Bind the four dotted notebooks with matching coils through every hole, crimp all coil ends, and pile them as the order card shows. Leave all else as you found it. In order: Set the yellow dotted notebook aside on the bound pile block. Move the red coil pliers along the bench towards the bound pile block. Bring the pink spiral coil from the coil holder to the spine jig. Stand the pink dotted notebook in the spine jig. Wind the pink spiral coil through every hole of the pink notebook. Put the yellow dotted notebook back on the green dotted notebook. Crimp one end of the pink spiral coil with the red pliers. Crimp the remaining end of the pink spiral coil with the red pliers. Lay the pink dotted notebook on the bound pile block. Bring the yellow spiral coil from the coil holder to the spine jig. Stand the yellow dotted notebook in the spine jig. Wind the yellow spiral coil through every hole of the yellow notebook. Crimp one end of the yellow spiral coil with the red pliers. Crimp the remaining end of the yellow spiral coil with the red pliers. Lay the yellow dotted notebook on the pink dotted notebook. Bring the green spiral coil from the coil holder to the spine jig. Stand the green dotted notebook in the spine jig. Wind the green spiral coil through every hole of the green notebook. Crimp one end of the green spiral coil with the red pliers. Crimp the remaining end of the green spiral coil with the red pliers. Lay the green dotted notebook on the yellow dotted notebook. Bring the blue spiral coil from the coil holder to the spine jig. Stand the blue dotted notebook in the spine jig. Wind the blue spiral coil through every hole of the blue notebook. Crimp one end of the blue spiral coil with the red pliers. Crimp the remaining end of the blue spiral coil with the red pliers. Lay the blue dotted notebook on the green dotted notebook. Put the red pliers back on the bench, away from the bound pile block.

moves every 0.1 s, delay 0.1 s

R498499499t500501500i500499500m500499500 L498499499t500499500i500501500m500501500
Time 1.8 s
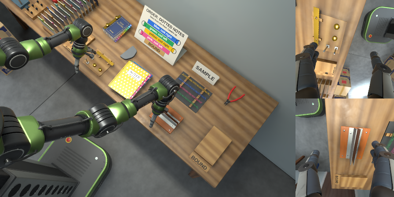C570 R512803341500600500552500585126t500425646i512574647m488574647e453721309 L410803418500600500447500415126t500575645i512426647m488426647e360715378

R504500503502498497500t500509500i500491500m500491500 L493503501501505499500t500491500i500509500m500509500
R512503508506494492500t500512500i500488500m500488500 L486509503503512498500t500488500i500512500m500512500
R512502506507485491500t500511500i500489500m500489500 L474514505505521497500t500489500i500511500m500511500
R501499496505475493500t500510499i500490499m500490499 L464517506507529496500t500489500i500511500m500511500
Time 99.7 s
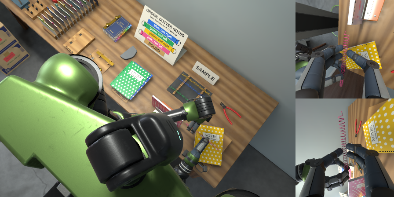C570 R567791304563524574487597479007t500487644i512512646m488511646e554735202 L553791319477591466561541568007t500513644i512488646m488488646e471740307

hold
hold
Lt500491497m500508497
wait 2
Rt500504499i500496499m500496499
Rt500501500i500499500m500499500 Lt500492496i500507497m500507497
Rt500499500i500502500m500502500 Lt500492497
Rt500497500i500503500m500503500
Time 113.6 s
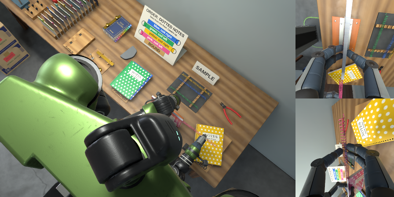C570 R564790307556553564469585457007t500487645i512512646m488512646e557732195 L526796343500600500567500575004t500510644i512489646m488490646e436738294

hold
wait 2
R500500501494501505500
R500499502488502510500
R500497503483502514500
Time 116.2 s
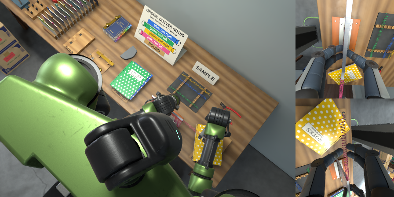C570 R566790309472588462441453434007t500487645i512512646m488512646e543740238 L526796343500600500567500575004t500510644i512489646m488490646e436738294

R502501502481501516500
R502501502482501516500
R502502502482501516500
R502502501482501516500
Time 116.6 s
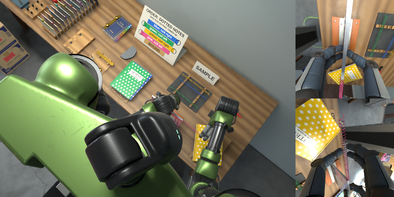C570 R566791310456571445452429448007t500487645i512512646m488512646e549738252 L526796343500600500567500575004t500510644i512489646m488490646e436738294

R502503501481501516500
R501503501481502516500
R501503501481502516500
R501503500482501516500
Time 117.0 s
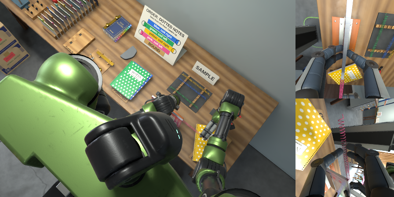C570 R567791310444547432466412467007t500487645i512512646m488512646e556733265 L526796343500600500567500575004t500510644i512489646m488490646e436738294

R501503500483501515500
R500502499488501510500
hold
hold
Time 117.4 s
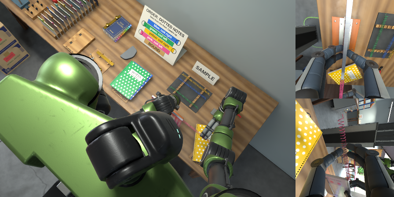C570 R567792310438528427479404482007t500487645i512512645m488512646e562727276 L526796343500600500567500575004t500510644i512489646m488490646e435738294

hold
hold
hold
Li500504499m500508497
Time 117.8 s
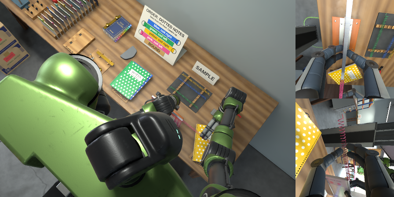C570 R567792310438528427479404482007t500487645i512512645m488512646e562727275 L526796343500600500567500575004t500510644i512489646m488490646e435738294

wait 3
R500500498 Lt500497498i500502499m500504498
Lt500499500i500501500m500501500
L500500499t500501500i500498500m500498500
Lt500503500i500497500m500497500
R500499499 Lt500504500i500496500m500496500
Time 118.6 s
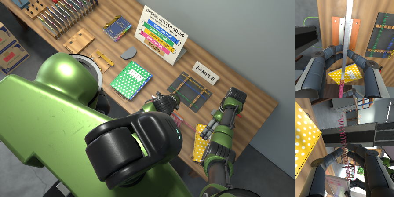C570 R567792310438528427479404482007t500487645i512512645m488512646e562727275 L526796343500600500567500575007t500512644i512488646m488488646e436738294

Lt500509500i500492500m500492500
Lt500508501i500492501m500492501
Rt500505498i500496499m500494498 Lt500507501m500493501
hold
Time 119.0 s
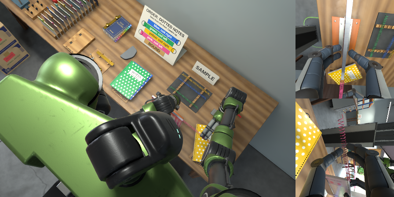C570 R567792310438528427479404482007t500487645i512512645m488512646e562727275 L526796343500600500567500575022t500520645i512481646m488481646e436738294

Li500498500
L505497494
L514493486
L527489475
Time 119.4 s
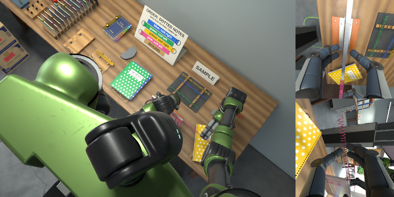C570 R567792310438528427479404482007t500487645i512512646m488512646e562727275 L527796342500600500567500575027t500522645i512478647m488479647e436738295

L538487466500500499500
L545489459500499497500
R501500498i500497499m500495498 L547494456501498495500
L540498460505498490500
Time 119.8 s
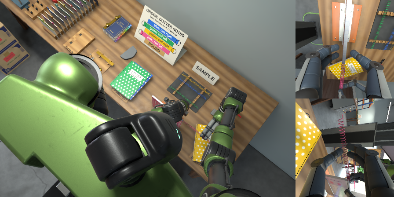C570 R567792310438528427479404482007t500487645i512512646m488512646e562727275 L539792332501600501566499575027t500522645i512478647m488479647e443740301

R502499497 L526500470513498484500
R501499497 L513501481521498479500
R501499497 L503502489525498476500
L499502493527499475500
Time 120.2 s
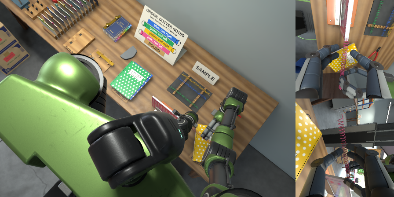C570 R568792309438528427479404482007t500487645i512512646m488512646e562727275 L549792323518597517562475575027t500522645i512478647m488479647e440739305

L498502494527499475500
L500502495527499476500
R501500499 L500502495527499476500
L501501495528499476500
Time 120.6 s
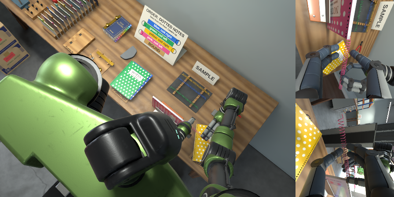C570 R568792309438528427478404482007t500487645i512512646m488512646e563727275 L549793322542579545549438562027t500522645i512478647m488479647e437738310

L501501495528499475500
L501502495528499475500
L500503495528499475500
L500503495525499478500
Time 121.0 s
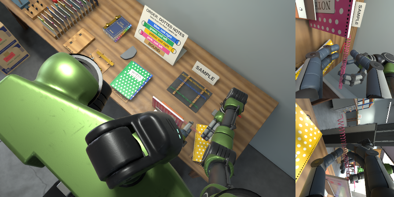C570 R568792309438528427479404482007t500487645i512512646m488512646e563727275 L549793321559546567526411537027t500522645i512478647m488479647e447740309

L500502496521499482500
L500501497515499487500
R499499499
L500500499504500497500
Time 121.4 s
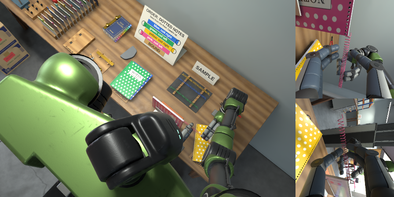C570 R568792309438528427479404482007t500487645i512512646m488512646e563727275 L550793320565516574507401515027t500522645i512478647m488479647e459741303

hold
hold
hold
hold
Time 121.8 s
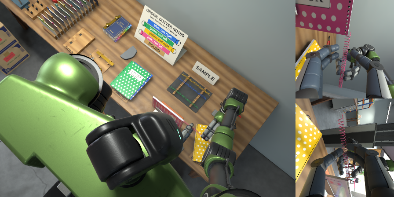C570 R568792309438528427479404482007t500487645i512512646m488512646e563727275 L550793320565514575505401513027t500522645i512478647m488479647e459741303

hold
L498499499501501502500
L498498498502502503500t500497500i500504500m500504500
Lt500490500i500505500m500505500
Li500505500m500505500
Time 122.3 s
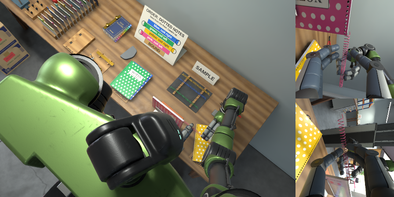C570 R568792309438528427479404482007t500487645i512512646m488512646e563727275 L550793320566514574508401512022t500519645i512480647m488481647e458741303

Lt500496500i500505500m500505500
Lt500498500i500505500m500505500
Lt500499500i500502500m500502500
Lt500495499i500502499m500502499
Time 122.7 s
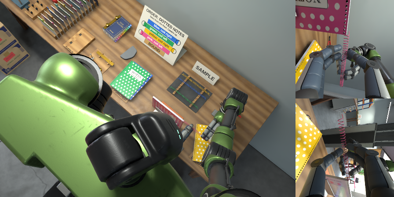C570 R568792309438528427479404482007t500487645i512512646m488512646e563727275 L550793320566514574508401511012t500515645i512486647m488486647e457741303

Lt500491497i500504498m500505498
Lt500490496i500506497m500506497
Li500505498
Lt500491496i500506498m500506498
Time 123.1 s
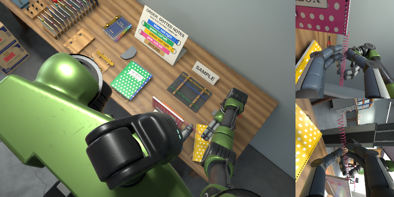C570 R568792309438528427479404482007t500487645i512512646m488512646e563727275 L550793320566514574508401511008t500512645i512487646m488487646e457741303

hold
Lt500490496m500507498
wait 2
Rt500502499i500498499m500497499
Rt500499500i500499500m500499500
Rt500499500i500502500m500502500
Rt500498500i500503500m500503500
Rt500497500i500505500m500505500 Lt500491497m500506498
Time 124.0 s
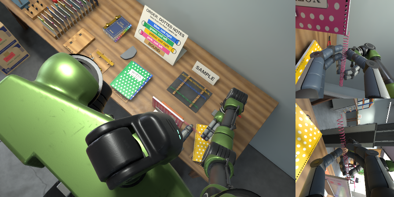C570 R568792309438528427479404482010t500485645i512512646m488513646e563727275 L550793320566514574508401511008t500512645i512487646m488487646e457741303

Rt500493500i500507500m500507500
Ri500506501
Lt500492497i500505499
hold
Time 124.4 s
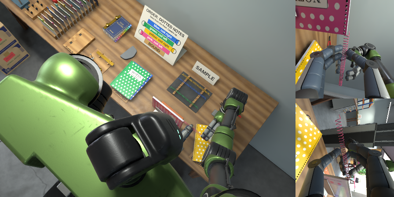C570 R568792309438528427479404482023t500479645i512519646m488519646e563727275 L550793320566514574508401511008t500512645i512487646m488487646e457741303

Ri500502500 Lt500493497i500504499m500506498
R500499498503500498500i500501500 L499498500495500505500
R501499497508500494500 L500497501486500513500t500494498m500505498
R501498495514499488500 L500495501476500521500i500503499
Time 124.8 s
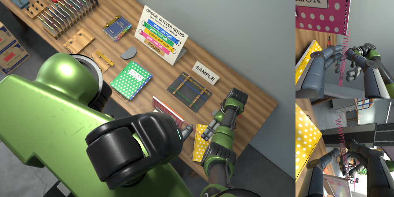C570 R568792309438529427478405481025t500478645i512521647m488520646e562729273 L550793320566518573511402514008t500512645i512487646m488487646e454741305

R501497493521499483500 L500494501470500526500t500495498
R501496491525499479500 L500493501467501528500m500505498
R502496489528500477500 L501493501466501529500
R503496489529500476500 L502493501466501529500
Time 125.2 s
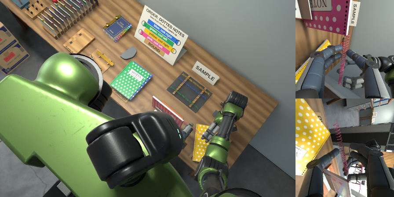C570 R569792307447557437460418459025t500478645i512521647m488520646e552737255 L550792321553559561538419545009t500512645i512487646m488487646e440739311

R503496490529500475500 L503494502466501530500
R503497490529499475500 L504494502466501530500
R502497489529499475500 L505495503466501530500
R502498489529499476500 L505496503466501529500
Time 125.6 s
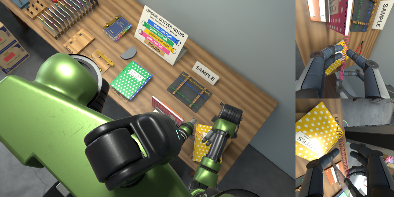C570 R571792305468587462441451436025t500478645i512521647m488520646e541741233 L550792321526592530559460570009t500512645i512487646m488487646e441739306

R502498489528500477500 L504498503466501530500
R502500490525500479500 L504499503465502530500
R503504493519500484500 L504500503465502530500t500494497
R504510496513499490500 L504501503465501530500
